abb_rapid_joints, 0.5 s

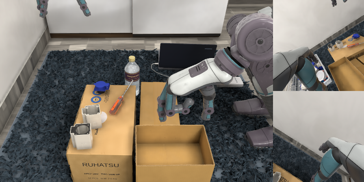R joints 75 6 -35 98 3 -92 36, 831 38 584, 0 0 -100, 100 0 0, 119, tips 21 -13 152, 30 130 154, 6 130 155. L joints 4 42 14 133 27 -60 24, 483 402 463, 0 0 -100, -100 -4 0, 60, tips 22 -2 154, 22 -110 155, 8 -54 93. Torso joints 180. Camera 603 883 925, -1 -78 -62, -100 1 0
T_ROB_R: MoveAbsJ [75.4,5.8,-35.2,98.2,3.0,-92.3,35.6], vmax, fine, tool0;
T_ROB_R: g_MoveTo 119.0;
T_ROB_R: Set_thumb [21.3,-13.4,152.0];
T_ROB_R: Set_index [30.0,129.5,153.6];
T_ROB_R: Set_middle [5.7,130.2,154.5];
T_ROB_L: MoveAbsJ [4.1,41.9,14.3,132.8,27.3,-59.8,24.4], vmax, fine, tool0;
T_ROB_L: g_MoveTo 59.9;
T_ROB_L: Set_thumb [21.7,-1.8,153.5];
T_ROB_L: Set_index [21.7,-109.9,154.5];
T_ROB_L: Set_middle [8.4,-54.2,92.9];
Set_torso [180.0];

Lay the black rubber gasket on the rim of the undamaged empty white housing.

T_ROB_R: MoveAbsJ [75.4,5.9,-35.2,98.2,3.0,-92.3,35.6], vmax, fine, tool0;
T_ROB_L: MoveAbsJ [25.3,35.1,-1.6,123.5,16.0,-68.1,29.6], vmax, fine, tool0;
T_ROB_L: g_MoveTo 31.2;
T_ROB_L: Set_thumb [21.6,-21.8,153.5];
T_ROB_L: Set_index [22.2,-89.0,154.6];
T_ROB_L: Set_middle [8.2,-53.7,93.4];
